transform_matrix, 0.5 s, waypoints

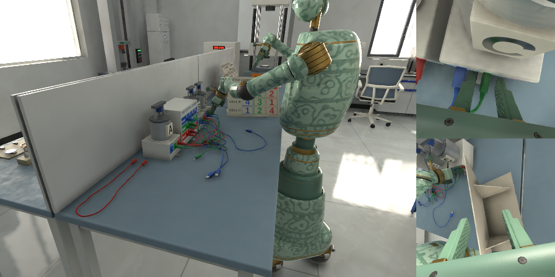R 353 -458 314, 35 55 -75, 26 -83 -49, 50. L 558 -79 50, 43 0 -90, 1 -100 0, 30. Base. Camera 148 1288 499, 27 -87 -40, -95 -30 1
right matrix: 0.900 0.256 0.352 0.353 0.020 -0.832 0.554 -0.458 0.435 -0.492 -0.754 0.314; gripper: 0.050
left matrix: 0.904 0.008 0.428 0.558 0.008 -1.000 0.003 -0.079 0.428 0.001 -0.904 0.050; gripper: 0.030
base: 0.000 0.000 0.000

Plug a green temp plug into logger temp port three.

right matrix: 0.900 0.256 0.352 0.353 0.020 -0.832 0.554 -0.459 0.435 -0.492 -0.754 0.314
left matrix: 0.904 0.009 0.428 0.551 0.009 -1.000 0.003 -0.078 0.428 0.001 -0.904 0.062
